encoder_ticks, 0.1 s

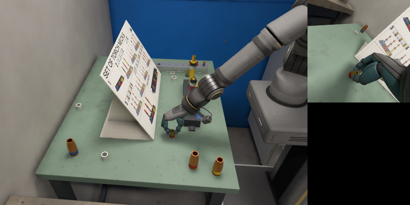R joints -59 34 -36 115 -2 4 36, 494 178 26, 0 0 -100, 100 -1 0, 9, tips 13 27 105, 20 49 105, 5 49 105. Torso joints 569. Base. Camera 515 742 627, 6 -76 -64, -100 -7 0
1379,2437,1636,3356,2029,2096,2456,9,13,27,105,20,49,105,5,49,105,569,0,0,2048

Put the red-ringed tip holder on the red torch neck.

1368,2416,1624,3360,2024,2112,2452,0,13,34,103,20,45,105,6,45,105,569,0,0,2048
